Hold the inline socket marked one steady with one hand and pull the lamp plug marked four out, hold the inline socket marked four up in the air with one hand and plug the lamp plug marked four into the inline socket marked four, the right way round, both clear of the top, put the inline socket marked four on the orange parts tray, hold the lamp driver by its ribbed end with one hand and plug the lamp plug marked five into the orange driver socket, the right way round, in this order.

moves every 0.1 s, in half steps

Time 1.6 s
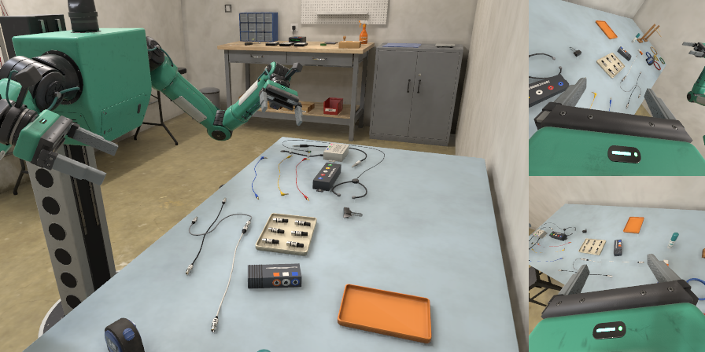C523 R433563413585550515514505401110e324601425 L512583556502541409412457479110e455617655

R498498501 L498498501
R504502509498496501500 L495502494502502499500
R513510520497492502500 L490506483506504498500
R525522533495484504500 L482514463514506495500
R539536548494474505460 L474524442521510491460
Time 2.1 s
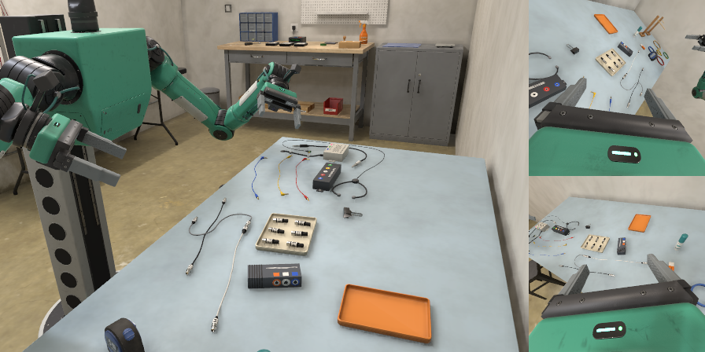C523 R438567418583552521523502403100e325600423 L509585549500547412410461479100e458616653

R550548560492468506460 L469534426526512491460
R556552563492466506460 L468540419526514488460
R555554566490464507460 L466544415525518483460e532492433
R555554566490462507460 L467544417520518480478
R552554566492462506460 L469546416517520480500
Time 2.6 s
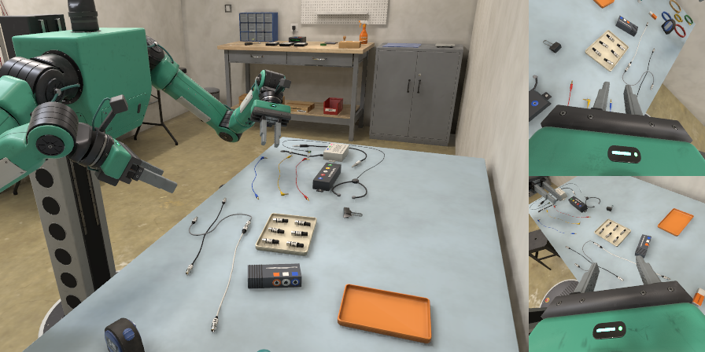C523 R453582435568560541553498415060e331592415 L501597526496566425403479486028e467613638

R550554565491464504500 L470546417513522478500
R548554564489464506479 L466548418507526480500
R547552562489464506500 L464550419503528480500
R547552562492464506500e593512487 L462554421498530484500e494512439
R547554562492464506500e605548506 L462556423496532488500e489516443
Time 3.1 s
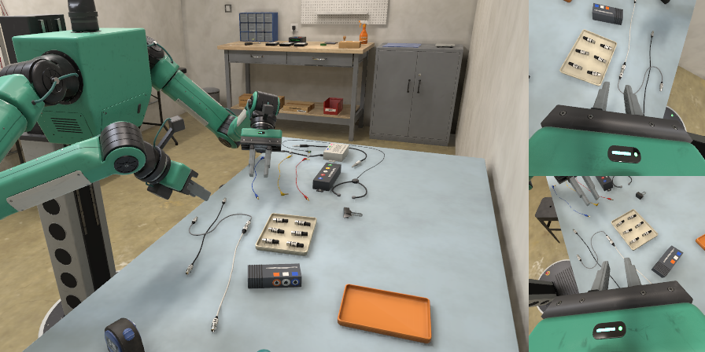C523 R466597451548568556578495438028e349585407 L492612503489570430401496511028e469614622

R547554562490462507500e610558519 L466560435494528492500e484516452
R548556564490462507500 L473562448495520494500e481516465
R549558568492464509500 L482556463498510497500
R548560567492466509500 L491542479
R542562561492470509500 L496524491
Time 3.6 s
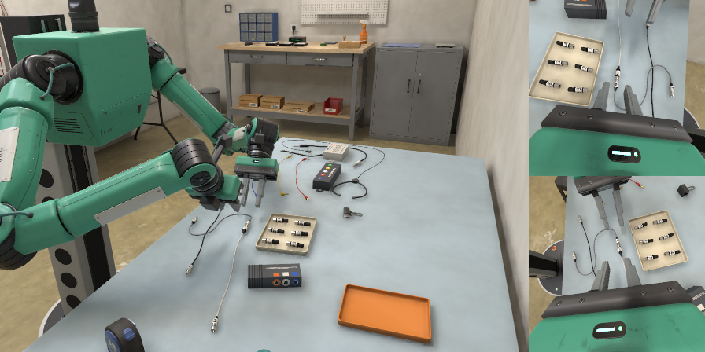C523 R479614468522575562595498468028e378599415 L488626492483569430403500524028e465617613

R533566553495478506500
R519560541497488502500 L498500501
R509548528
R502526513
R499508506
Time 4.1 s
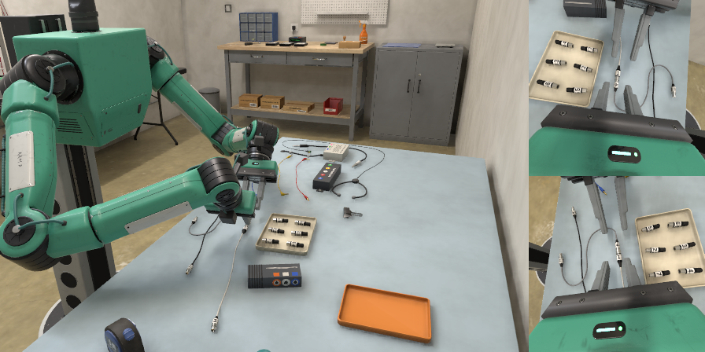C523 R483626476515577562597500476028e387605421 L487627492483569430403500524028e464618613

hold
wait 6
R498496504 L498496504
hold
L498496504
hold
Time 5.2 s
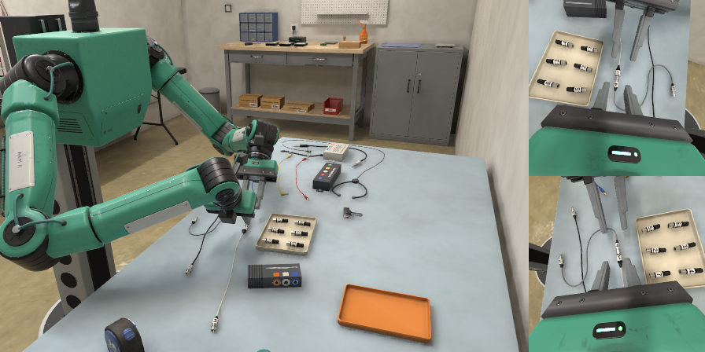C523 R483626476516577562597500476028e386605421 L487626492483569430403500524028e465618613

hold
R500500503 L498500501
R503508508 L495510494497502500500
R506520515 L492522486
R507530520 L493530480
R507532520 L491530479
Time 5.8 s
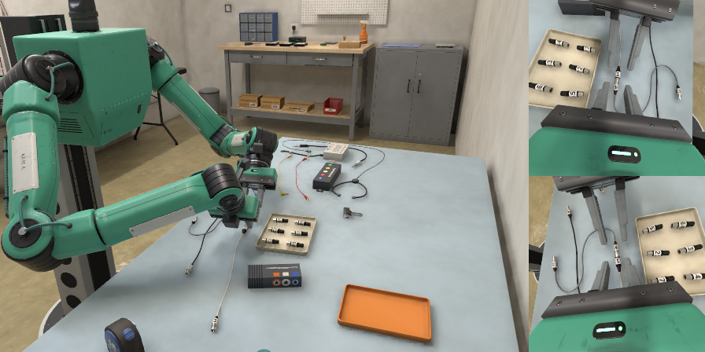C523 R485631479515577562597500476028e387607423 L486632488482569429403500525028e463619611

R505524516 L492526483
R502516513 L496516491
L498506497
R498500504
hold
hold
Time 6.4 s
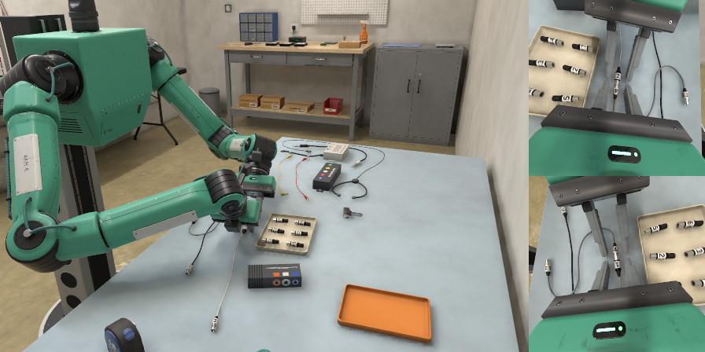C523 R486635481516577562597500476028e388608425 L486635486482569429403500525028e462620609

R498498501500498500472 L500496503500500500472
hold
hold
hold
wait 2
L500498507
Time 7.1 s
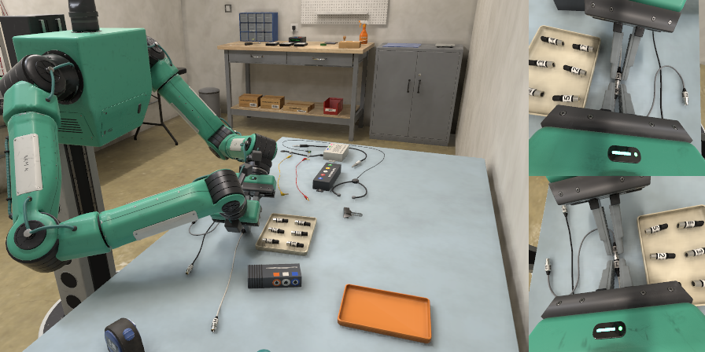C523 R486635481515577562597500477010e388608425 L486635486482569430403500525009e462620609

L502498516
L504498522
L507498525
L509496531
L508486534
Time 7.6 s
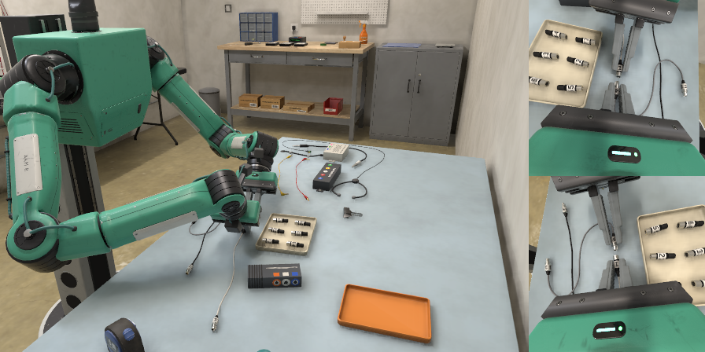C523 R486635481515577562597500477010e388608425 L487634491482569429403500524009e462620613

L505464526e507496512
R500494503500500500512 L503442518
R499482498 L500442510
R499464496 L500456507
R502444489498496501500 L499478506
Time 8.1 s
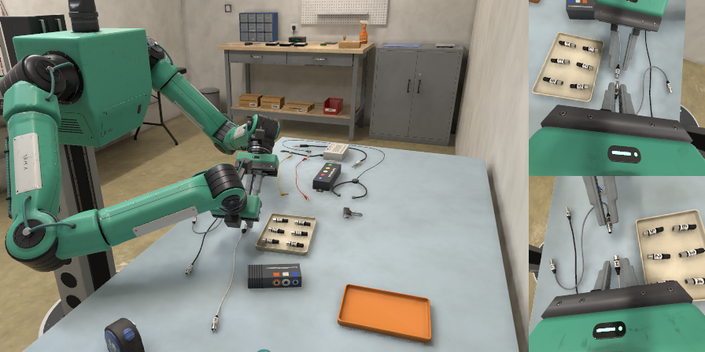C523 R486630480515577562597500477022e389607424 L488623495482569430403500525009e465617615

R505432486498486501500
R512442486498474501500
R517464490498466501500
R520478490498464501500
R520482487497462500500e563482520
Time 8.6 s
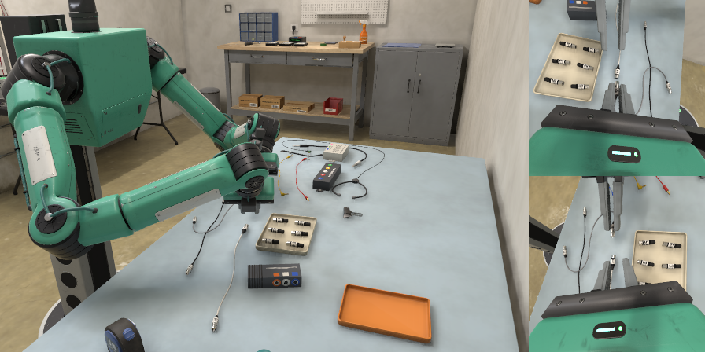C523 R490619476497578563600501504022e401600424 L488622495482569430403500525009e466617615

R519482488497462500500e563474517
R520482490498462501500e562454506
R520482487498464501500e559438498
R519482485498464501500e557432499
R519482485497464500500e558432504
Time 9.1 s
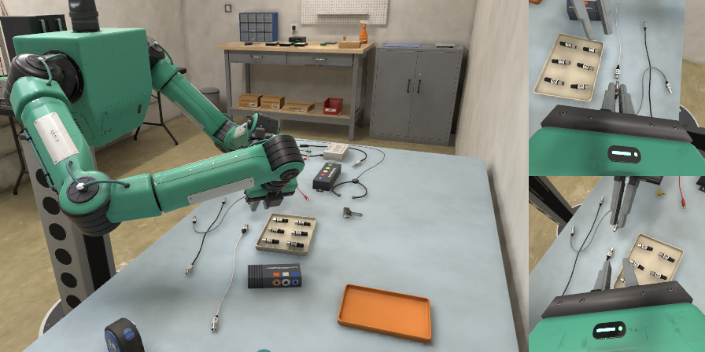C523 R496615472475578557593502538022e417587425 L488622495482569430403500525009e466617615

R519480485497462500500e560432510
R519480485498462501500e560432517
R522480486498462501500e562432526
R521482484497464500500e557436529
R521482484497464500500e557438535
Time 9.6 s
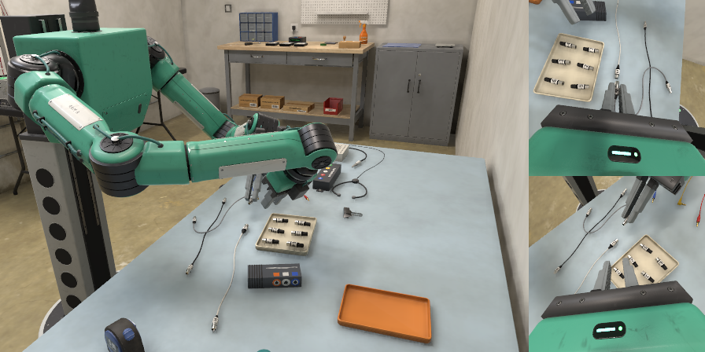C523 R502610467457579544574502567022e431569430 L488622495482569430403500525009e466617615

R521484484497464500500e556440540
R525486483497462500500e556442550
R531494481495462494500e557446555
R538506481494464489500e552462561
R546518478494468485500e548480567
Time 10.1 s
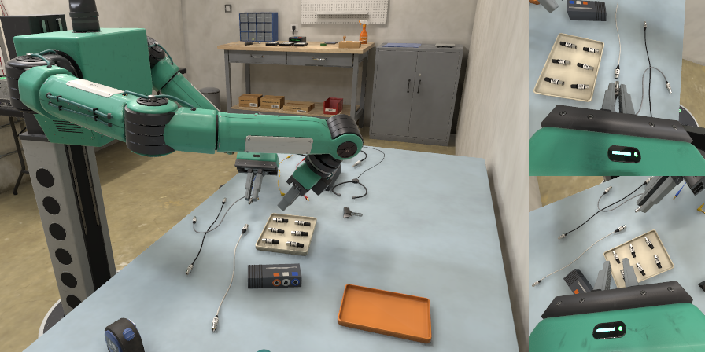C523 R511610462449582525547502588022e444555442 L488622495482569430403500525009e466617615

R547532479494470482500e542496566
R538548484494474482500
R523560490495480484500
R508558497497488490500
R494542502
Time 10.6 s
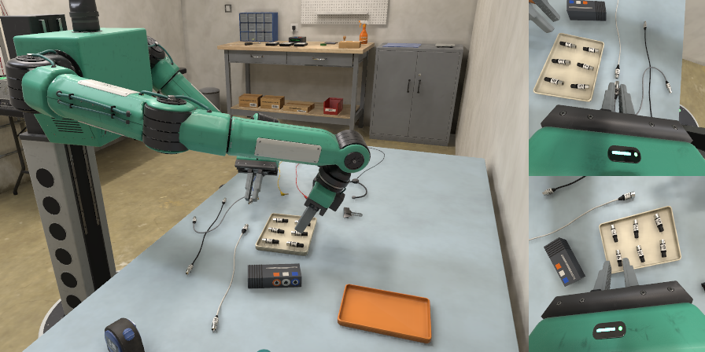C523 R518623459456589514531500595022e450557452 L488622495482569430403500525009e466617615

R491522504
hold
hold
hold
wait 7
R491510504
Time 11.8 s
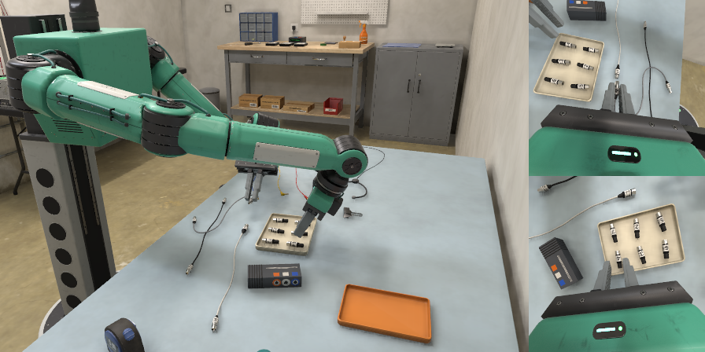C523 R518625459457589514531500595022e449559451 L488622495482569429403500525009e466617615

R488524507
R486532508
R486532508
R489526506
R491518504
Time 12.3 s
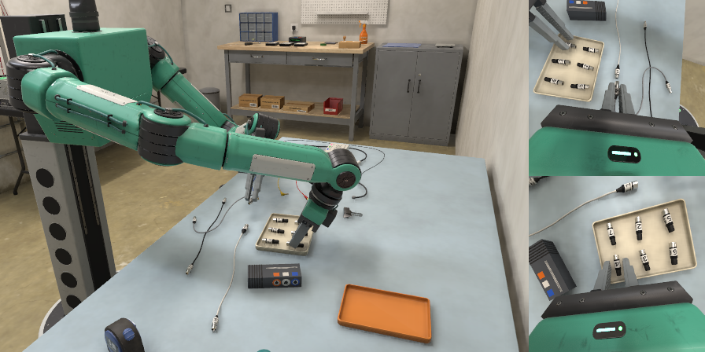C523 R515633460457589514531500595022e448563449 L488622495482569430403500525009e466617615

R492508503
hold
hold
R498496501500500500478
hold
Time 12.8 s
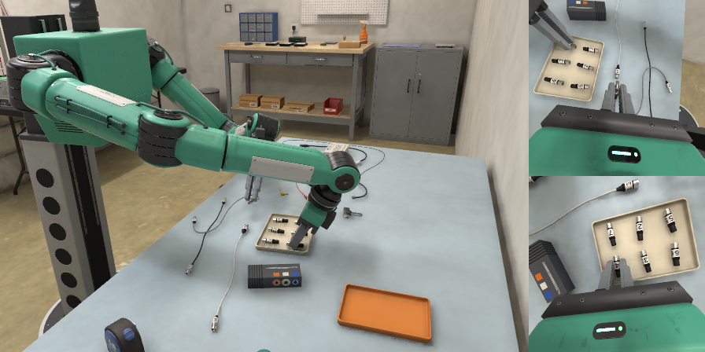C523 R515634460457589514531500595011e448564449 L488622495482569429403500525009e466617615

hold
R497498502
R497496502 L497496502
R497482502 L498492507501496502500
R495464504500502500500 L495486514506488505500
R487444512501508502500 L494476522510480507500
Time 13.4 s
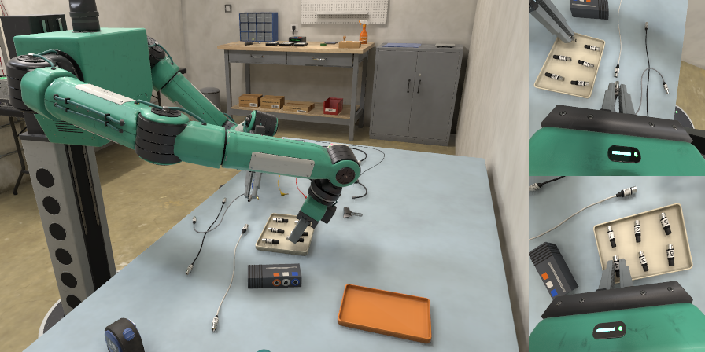C523 R514629461457589514532500595010e447562448 L488621497485570431402497519009e466617616

R479434526502514506500 L491468527514476509500
R470446540504524512500 L489466531518474511500
R461466552505530516500 L490464533520470513500
R460476556505532519500 L490464533520470513500
R459478559505534519500 L488462534518470511500e510490490
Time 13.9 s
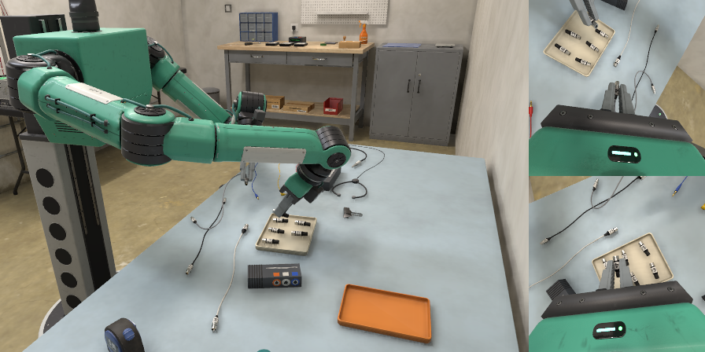C523 R506618473451582528554503584010e443559440 L485611505494580440402485491009e469614617

R459478559505536516500 L488462537518470511500
R461478557505534516500 L487464535518470511500
R461478557505534516500 L487466530518470511500
R462480559506534518500 L491470522516474511500e524472489
R464478558506534518500 L496484505510484507500e525470493
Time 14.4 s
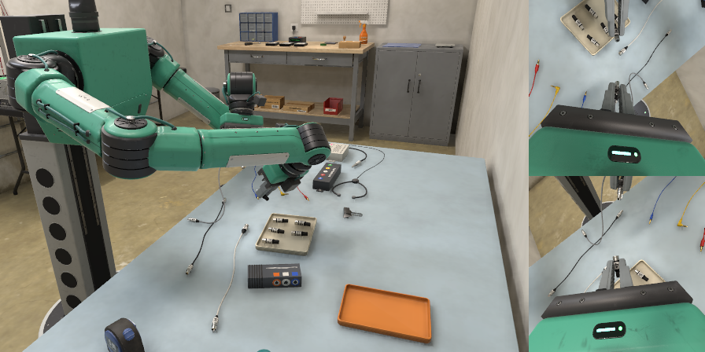C523 R495613488451573547577511563010e436562432 L483603513500588452410479463009e473609614

R464478558505534516500e477506477 L504496492505492504500e520476493
R466478554505532516500 L503502490e508488494
R467480550504530515500
R473484541504524512500 L498498501500500500500
R482488529503516508500
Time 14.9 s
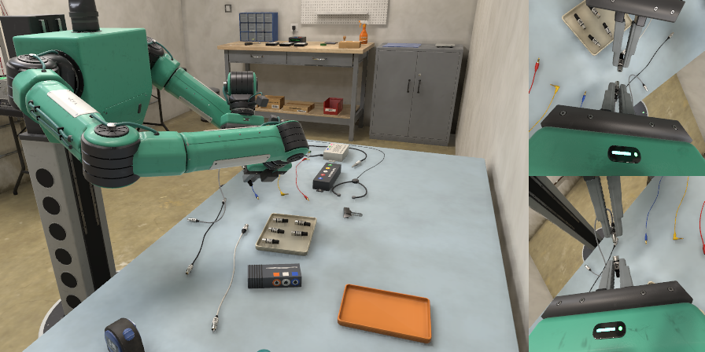C523 R487608500456565562588520542010e429564426 L483603511499589454411479460009e475606613

R492492516501510504500
hold
R498498501500500500500
hold
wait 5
R501500504
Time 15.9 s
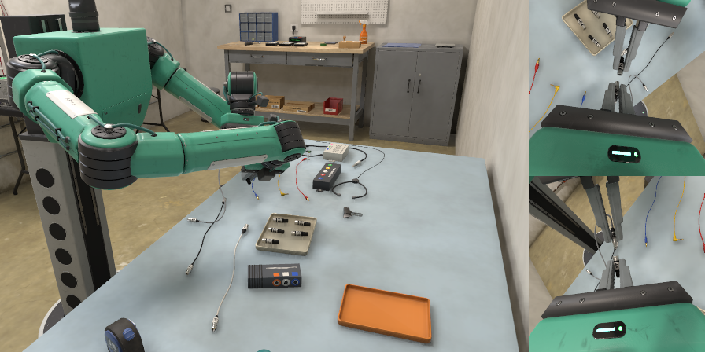C523 R487607501456564563589521540010e428564425 L483603511499589454411479461009e475606613

hold
R500500503
hold
hold
L498502497
L498506491
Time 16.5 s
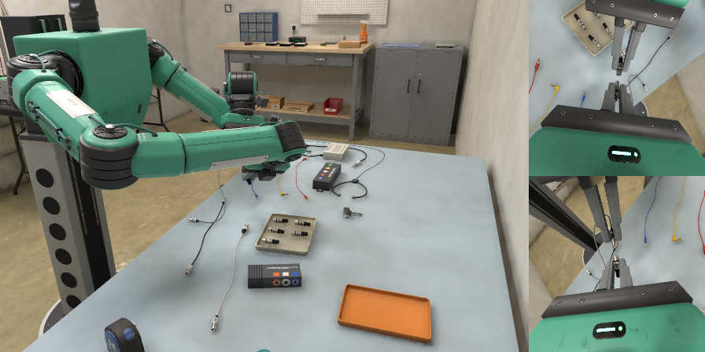C523 R487608502456564563589521540010e428564425 L483604511499589454411479460009e475606613

L502508489502498499500
L502506489
L500502493500500500500
hold
hold
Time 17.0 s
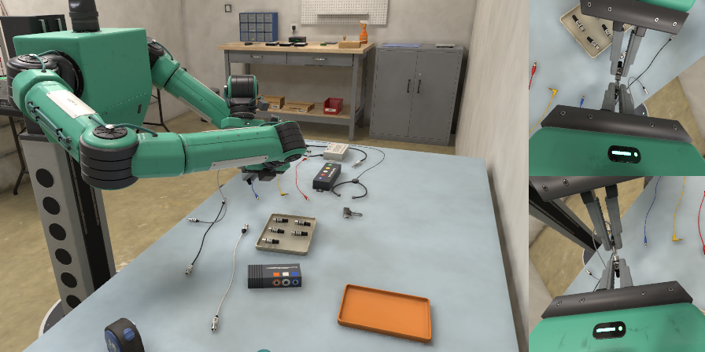C523 R487608502456564563589521540010e428564425 L484605508500589455411479460009e475606611

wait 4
L500498500
L502498499
L500500497
R498498504 L500500497
R496496505 L500500497
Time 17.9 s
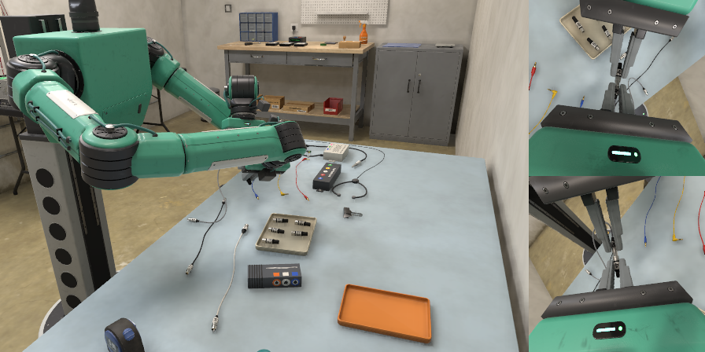C523 R487608502456564563589521540010e428564425 L484605507500589455411479460009e475606610

R498496507503500500500 L500500497497500500500
R496496508 L500500497
L499502496
R496494511 L501502494
R495494514
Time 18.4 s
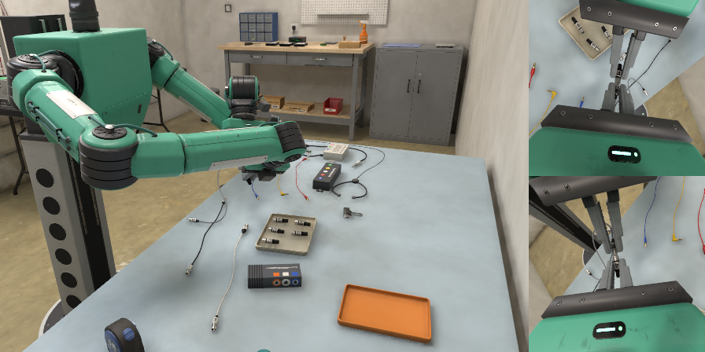C523 R487608502457564563589521540010e428564425 L484606507499589454411479460009e475606610

hold
L499502496496498498500
hold
hold
hold
L501502494
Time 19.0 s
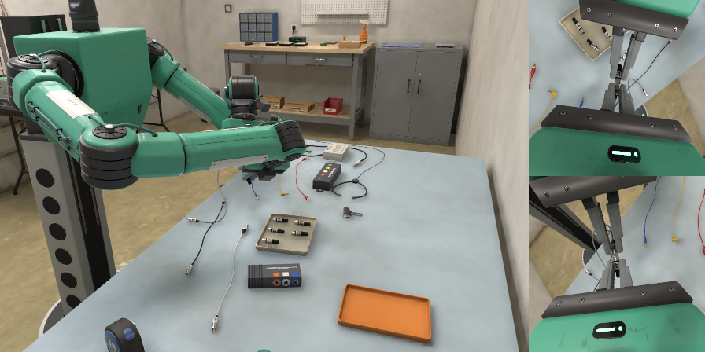C523 R487608502457565563589521540010e428564425 L484606507500589454411479460009e475606610

L501504492
R494494512504500502500 L502504489
L502504489
hold
hold
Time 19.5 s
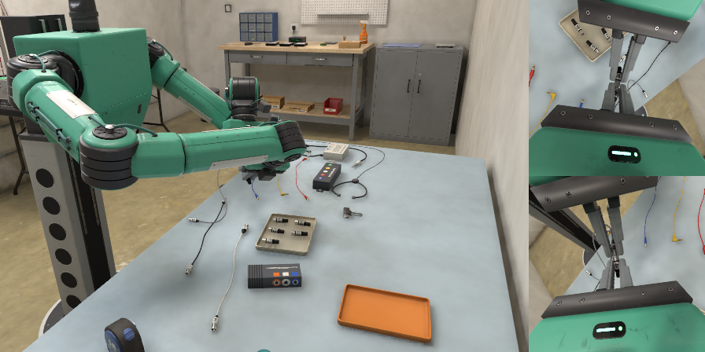C523 R487608502456564563589521540010e428564425 L485606506500589454411479460009e475606610

R497496510 L499500498499500498500
R496498505502500499500 L498500501
R498498504500500500500
hold
R498498504 L498498501500500500500
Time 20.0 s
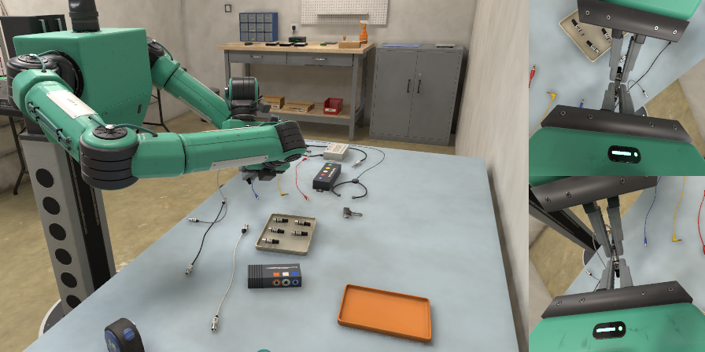C523 R487608502456564563589521540010e428564425 L485606506500589454411479460009e475606610

hold
hold
L498498501
R498498501 L500498503500500500510
L500498503500500500505
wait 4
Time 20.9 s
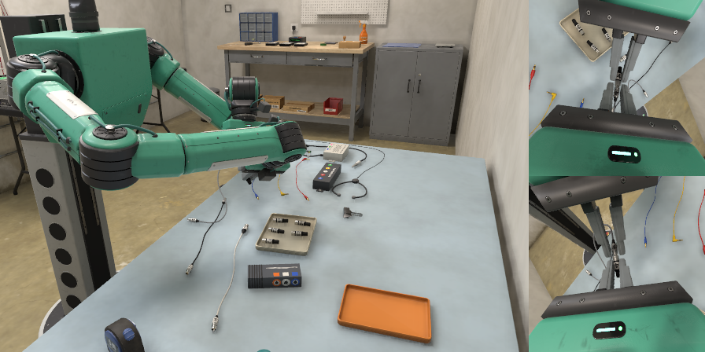C523 R487608502456564563589521540010e428564425 L485606506500589454411479460014e475606610

L496498505
L490498517
L486500528
L486500531
L487500525
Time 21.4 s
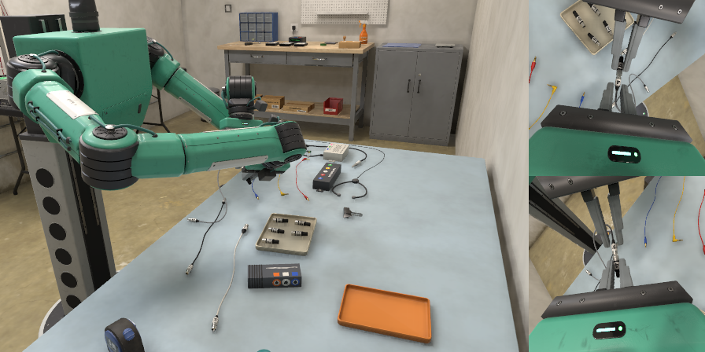C523 R487608502456564563589521540010e428564425 L482606511500589454411479460014e474607614

L492500516
hold
hold
L498498501500500500486
L498498501
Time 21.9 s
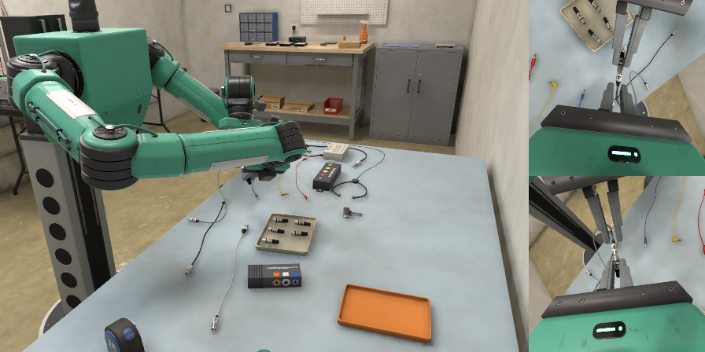C523 R487608502456564563589521540010e428564425 L482606512500589454411479460006e474608615

hold
hold
hold
hold
R498496507 L500500497
R497496512 L501500494
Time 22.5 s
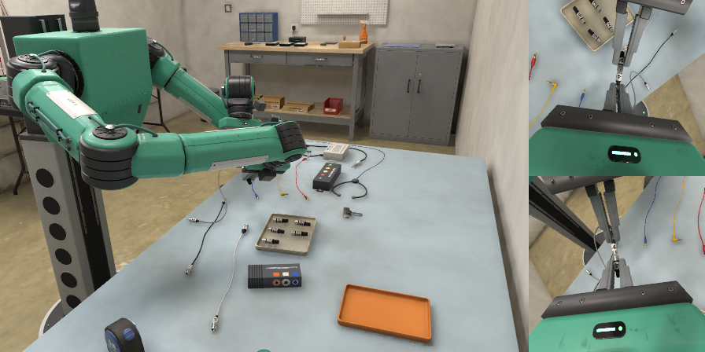C523 R487608501456564563589521540010e428564425 L482606512500589454411479460004e474607615

R493494518503498500500 L503504488
R491492522506498501500 L502506483497502500500
L502506486
hold
R498498507 L499502498
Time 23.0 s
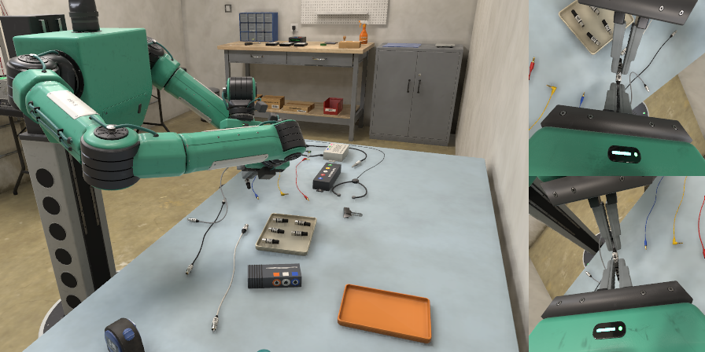C523 R487607504456563563589521541000e429564426 L483607510500589454411479460003e474607614

R501502494498502501500 L496496505500500500500
R501502492497502500500 L496494508
hold
hold
R499498498 L500500500
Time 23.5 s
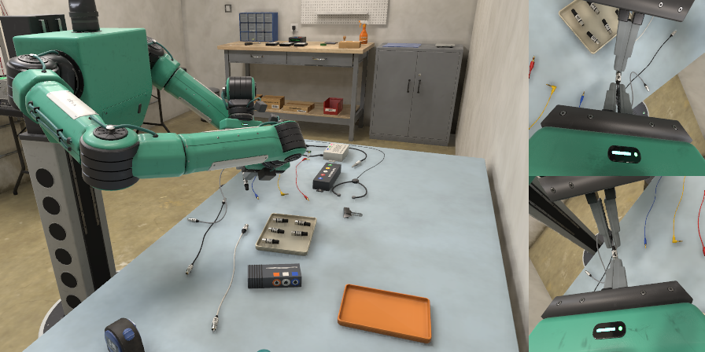C523 R487608502456564563589521540000e429564425 L482607511500589454411479460005e474607614

L502500499503500500511
R499498498
hold
hold
hold
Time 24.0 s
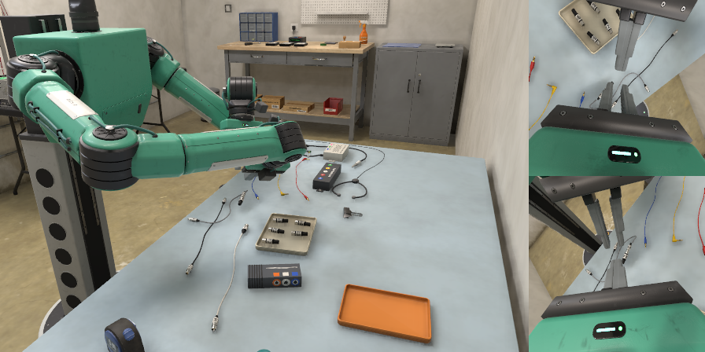C523 R487608502456564563589521540000e428564425 L483607510499589455411479460016e475607613

hold
hold
hold
hold
hold
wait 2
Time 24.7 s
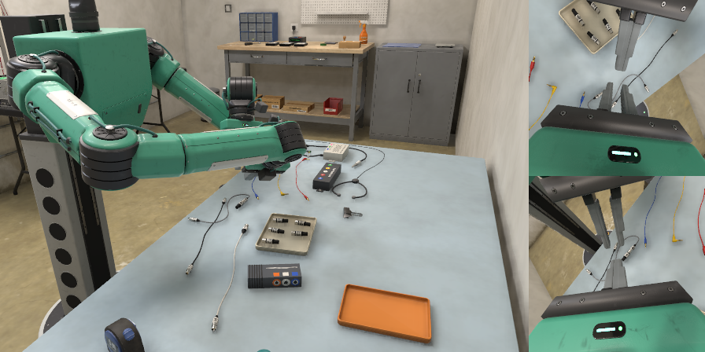C523 R487608502456564563589521540000e428564425 L483607510499589455411479460016e475607614

R495500504499506498524 L499500506496502495509
R493504508498512497500 L500504510494504489500
R487506510495518494500 L500506517493508480500
R486508511492524493500 L504506522489510473500
R486512511492530493500 L505508526487512470500
